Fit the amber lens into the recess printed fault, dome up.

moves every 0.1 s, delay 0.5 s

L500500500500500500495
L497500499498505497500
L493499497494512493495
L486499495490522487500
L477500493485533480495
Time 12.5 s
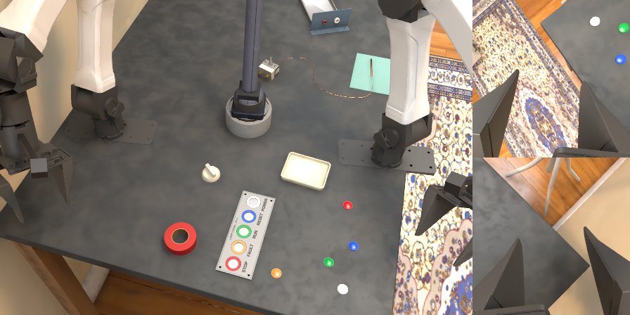C552 R421672354501590457432469433075 L579674339467582453454529584075

L471502492482541476500
L468504491480545473496
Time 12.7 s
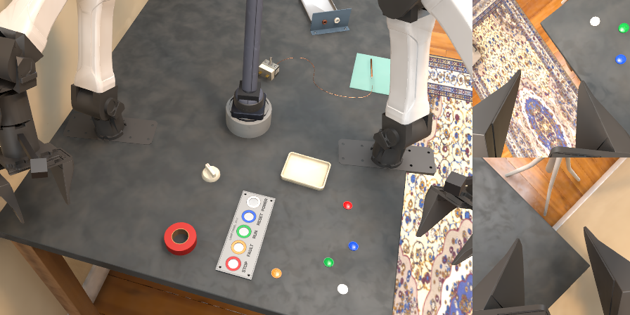C552 R421672354501590457432469433075 L579674339467582454454529584070

L467505491478547472500
L467506490477547471495
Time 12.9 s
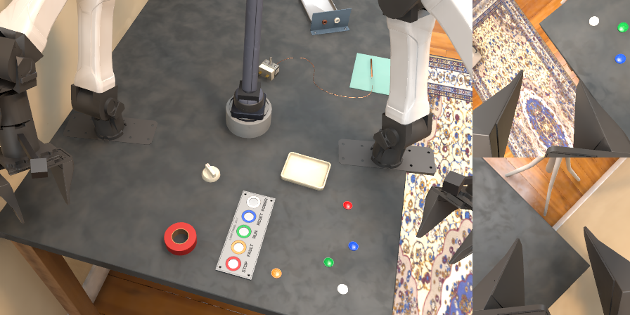C552 R421672354501590457432469433075 L578674339466582454458530585065

L466507491476547471500
L466507490476547471495
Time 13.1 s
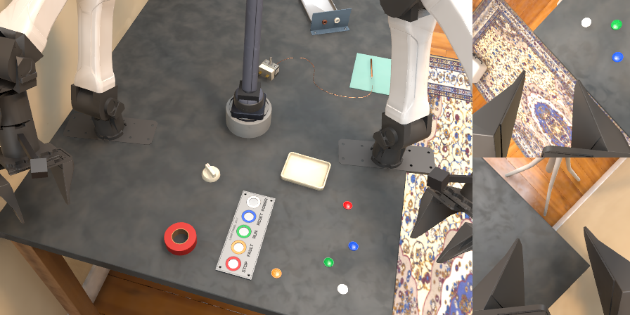C552 R421672354501590457432469433075 L574675339464582455472537589060

L465508489476547471500
L465509487476547472495
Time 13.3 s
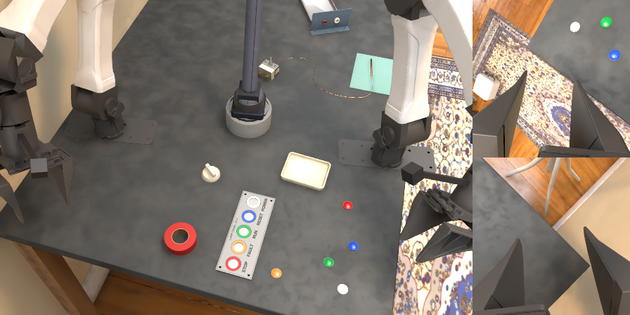C552 R421672354501590457432469433075 L568676339463582457495545589056

L465510486475547472500
L465510486475547472495
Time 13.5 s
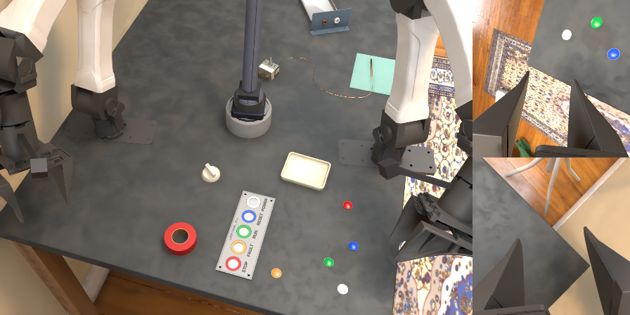C552 R421672354501590457432469433075 L560677339462583458525553581051

L465511487475547472500
L465510487475547473495
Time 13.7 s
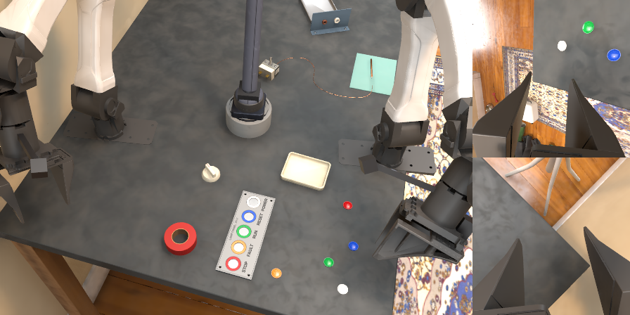C552 R421672354501590457432469433075 L555678339462583459543555572046

L466510487475547473500
L467510487475547473500
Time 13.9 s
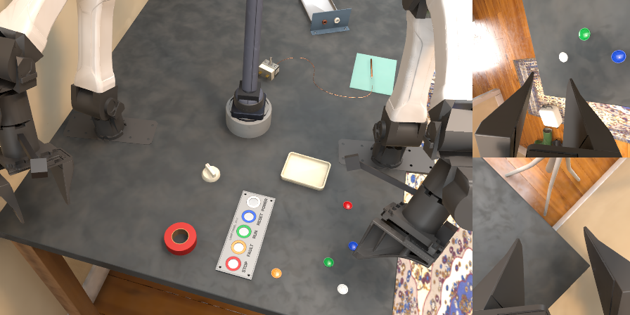C552 R421672354501590457432469433075 L549680339462584460563555555041

L469511487476547474500
L470510487476547475500
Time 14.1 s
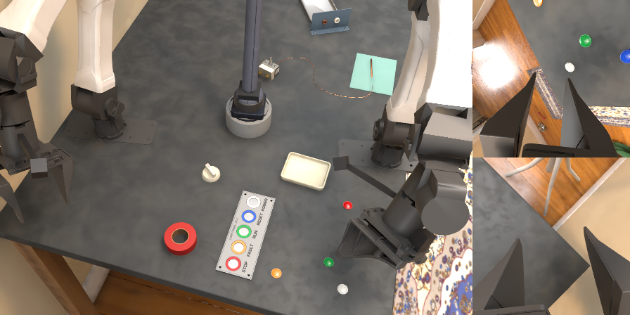C552 R421672354501590457432469433075 L542682339463584462582550529036

L472509488478543477500
L475507489480539480500
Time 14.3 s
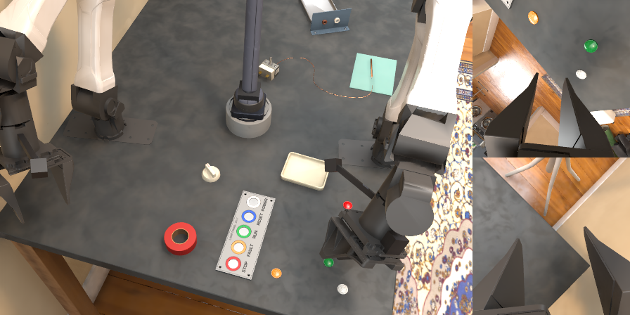C552 R421672354501590457432469433075 L536684339463585462591542505031

L477506490483531484500
L480505490486523488500
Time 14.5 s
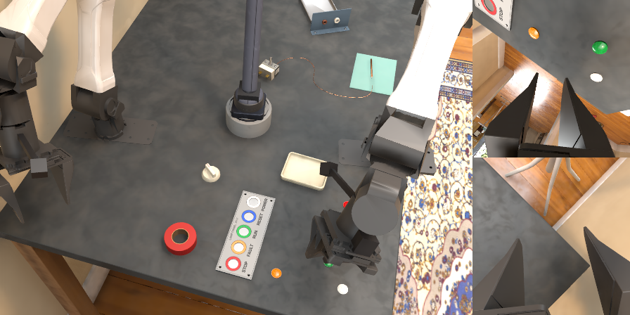C552 R421672354501590457432469433075 L532686339464586463593534488031

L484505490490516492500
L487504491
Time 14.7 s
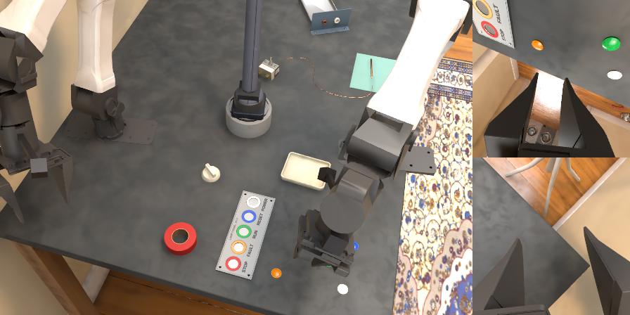C552 R421672354501590457432469433075 L527688339465586463590519461031

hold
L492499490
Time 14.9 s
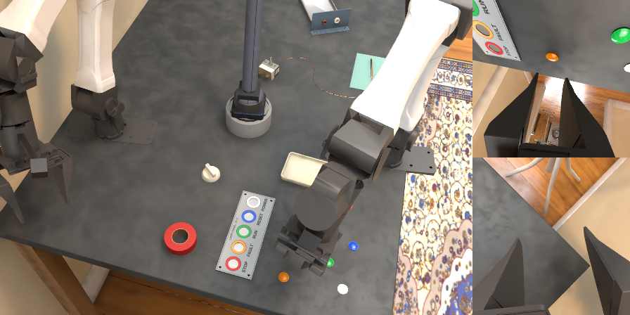C552 R421672354501590457432469433075 L524689340466587463585511448031

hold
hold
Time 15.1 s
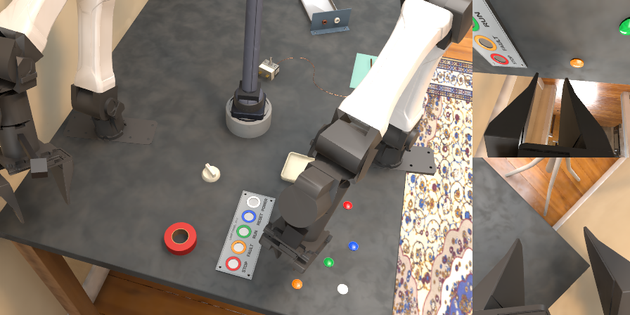C552 R421672354501590457432469433075 L521691340467587463579504439031

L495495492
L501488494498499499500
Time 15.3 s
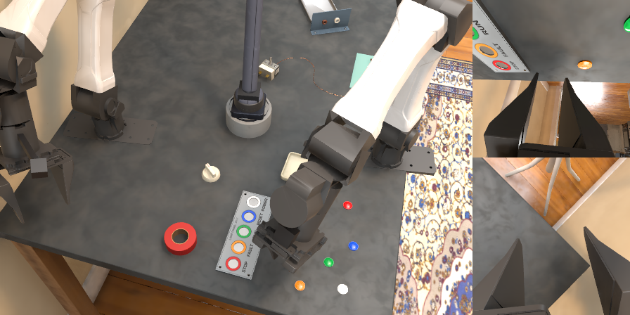C552 R421672354501590457432469433075 L520692340467587463576501435031

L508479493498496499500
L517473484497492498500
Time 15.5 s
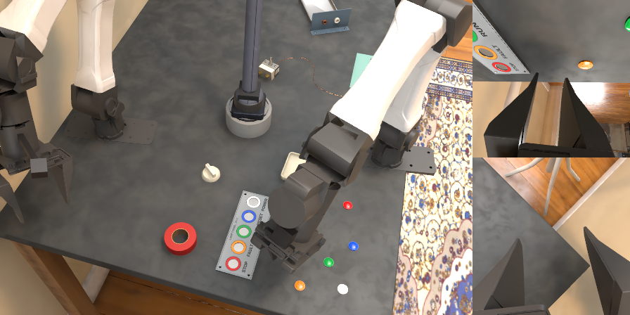C552 R421672354501590457432469433075 L520692340467587463575500434031

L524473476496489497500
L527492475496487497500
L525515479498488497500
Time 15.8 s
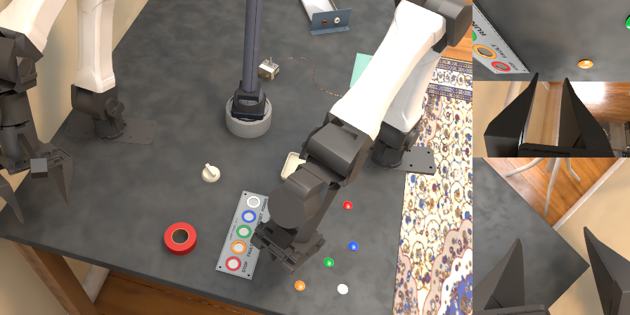C552 R421672354501590457432469433075 L520692339467587463575500434031

L518529489500492497500
L512535496501496497500
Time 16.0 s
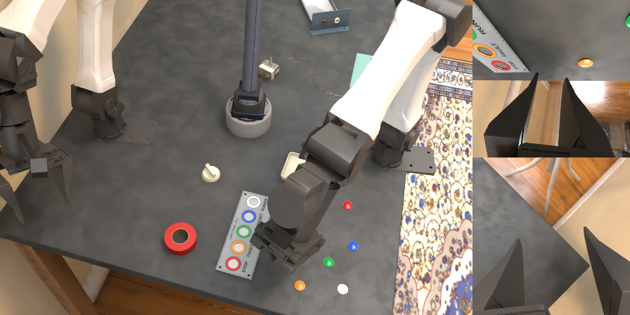C552 R421672354501590457432469433075 L520692339468587462576500435031

L508534501
L506525501
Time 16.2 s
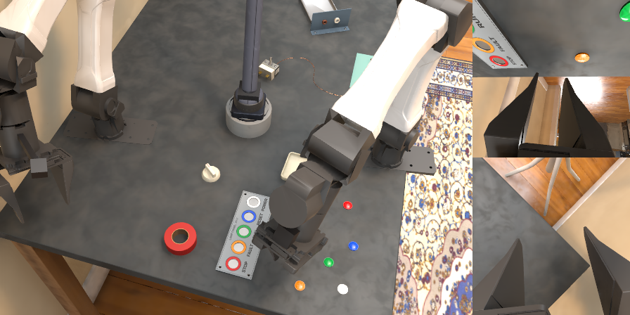C552 R421672354501590457432469433075 L522689337469587462577499437031

hold
L502507496499499500500
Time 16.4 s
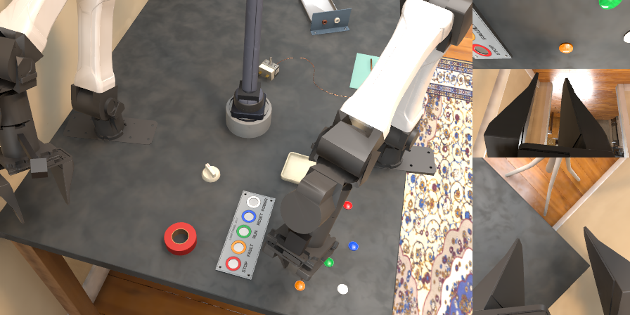C552 R421672354501590457432469433075 L526688334473587458581497442031

hold
hold
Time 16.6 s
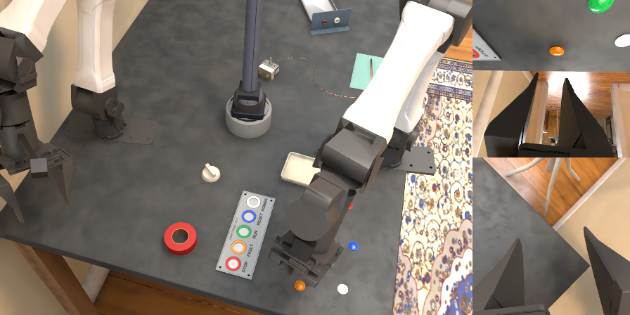C552 R421672354501590457432469433075 L528692333474587458582497443031

L499504494500500500500
L495502491499501502500
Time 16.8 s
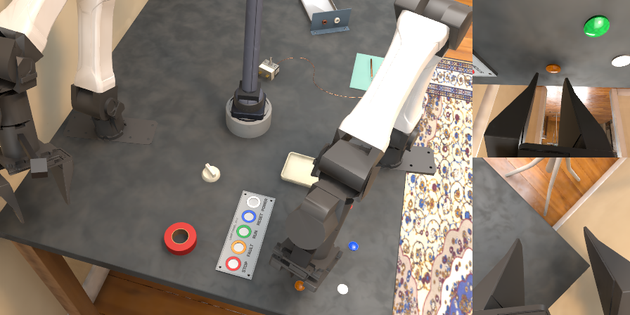C552 R421672354501590457432469433075 L529696334476588460582497443031

L493501489
L493500488
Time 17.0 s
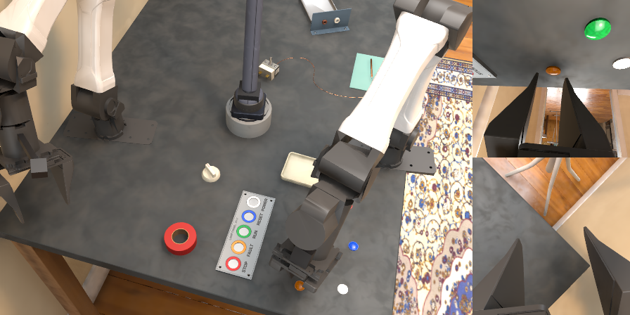C552 R421672354501590457432469433075 L528697333475588459582497443031

L493499489
L493499489
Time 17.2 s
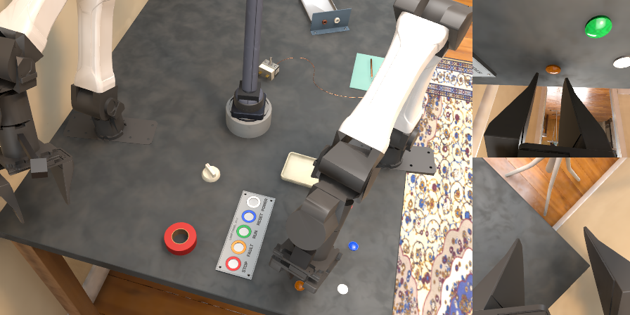C552 R421672354501590457432469433075 L528697333475588459582497444031

hold
hold
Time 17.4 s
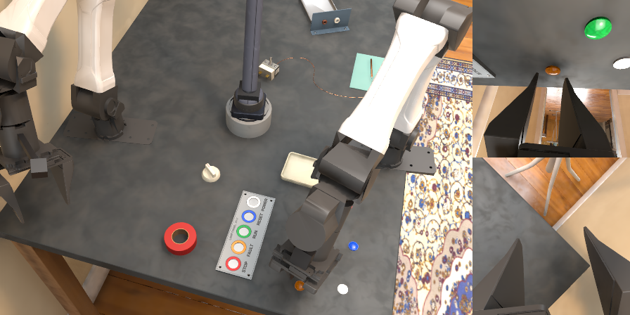C552 R421672354501590457432469433075 L528697333475588459582497444031

hold
hold
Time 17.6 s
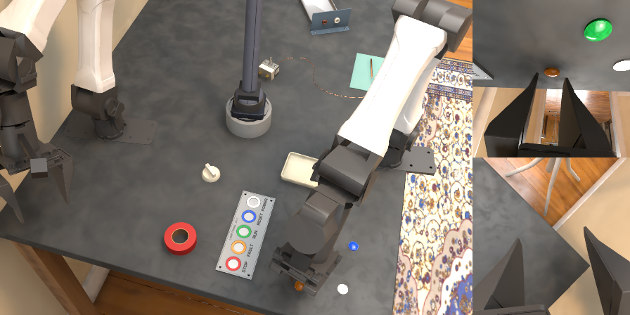C552 R421672354501590457432469433075 L528698333475588459583497444031

L499505498501500500500
L502510502503500498500
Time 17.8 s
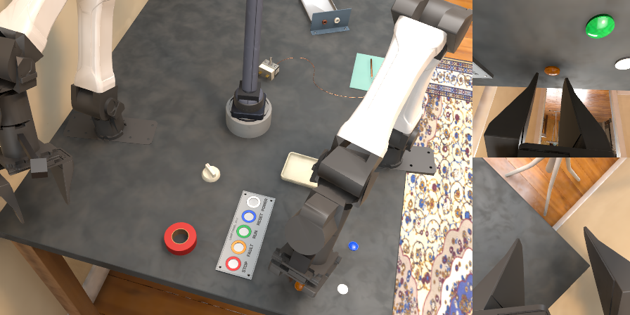C552 R421672354501590457432469433075 L528698332475588459583497444031

L503513504504499497500
L503513504
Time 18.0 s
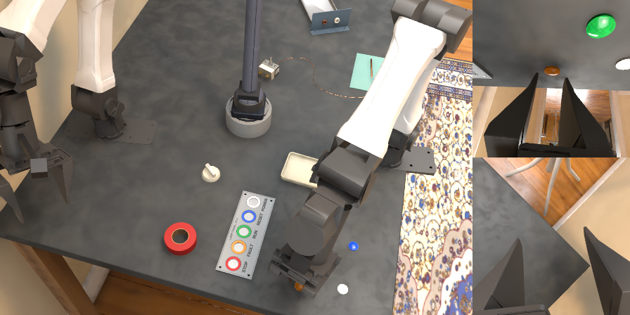C552 R421672354501590457432469433075 L528698332475588459583497444031

L502511503
L502510503503500498483
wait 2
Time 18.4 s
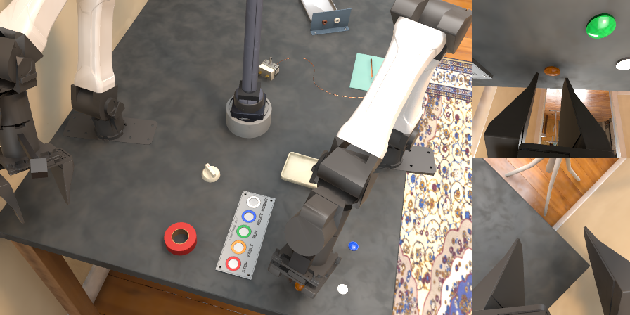C552 R421672354501590457432469433075 L528698332475588459583497444031

hold
hold
